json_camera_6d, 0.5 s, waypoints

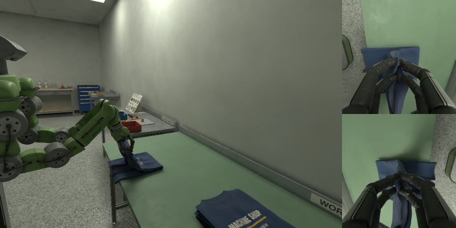R -245 208 1051, 32 86 39, -81 47 -35, 0, tips 18 -5 147, 18 11 147, -18 4 146, -18 -12 147. L -344 164 1236, 32 86 39, 81 -46 35, 0, tips 18 4 148, 18 -12 147, -18 -9 147, -18 7 148. Base. Camera 1435, 3 -98 -22
{"right": {"position": [-0.245, 0.208, 1.051], "rotation": [0.484, 0.205, -0.850, -0.812, 0.466, -0.350], "gripper": 0.000, "thumb": [0.018, -0.005, 0.147], "index": [0.018, 0.011, 0.147], "middle": [-0.018, 0.004, 0.146], "ring": [-0.018, -0.012, 0.147]}, "left": {"position": [-0.344, 0.164, 1.236], "rotation": [-0.486, -0.204, 0.850, 0.813, -0.462, 0.354], "gripper": 0.000, "thumb": [0.018, 0.004, 0.148], "index": [0.018, -0.012, 0.147], "middle": [-0.018, -0.009, 0.147], "ring": [-0.018, 0.007, 0.148]}, "base": [0.000, 0.000, 0.000]}

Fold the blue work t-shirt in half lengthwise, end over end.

{"right": {"position": [-0.248, 0.206, 1.049], "rotation": [0.485, 0.205, -0.850, -0.811, 0.469, -0.349], "gripper": 0.000, "thumb": [0.018, 0.030, 0.120], "index": [0.018, -0.037, 0.108], "middle": [-0.018, -0.041, 0.107], "ring": [-0.018, 0.037, 0.108]}, "left": {"position": [-0.347, 0.162, 1.234], "rotation": [-0.486, -0.204, 0.850, 0.812, -0.466, 0.352], "gripper": 0.000, "thumb": [0.018, -0.033, 0.119], "index": [0.018, 0.038, 0.107], "middle": [-0.018, 0.037, 0.108], "ring": [-0.018, -0.042, 0.105]}, "base": [0.000, 0.000, 0.000]}
